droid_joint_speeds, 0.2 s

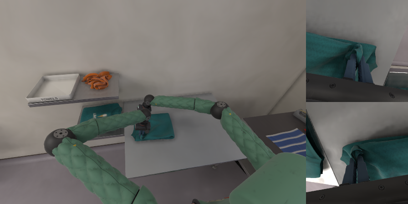R joints 89 -2 -100 65 -81 58 64, 863 337 48, 6 39 -92, 2 -92 -39, 5. L joints 109 56 -123 116 90 -80 59, 674 337 46, -7 16 -98, -2 99 17, 7. Torso joints 612. Base. Camera 33 324 966, 73 -9 -67, -10 -99 2

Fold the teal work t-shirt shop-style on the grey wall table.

[-0.02, -0.05, -0.02, -0.06, 0.00, 0.01, -0.01, 0.98, -0.02, 0.02, -0.01, 0.00, -0.03, 0.01, -0.02, 0.93, 0.000, 0.000, 0.000, 0.00]
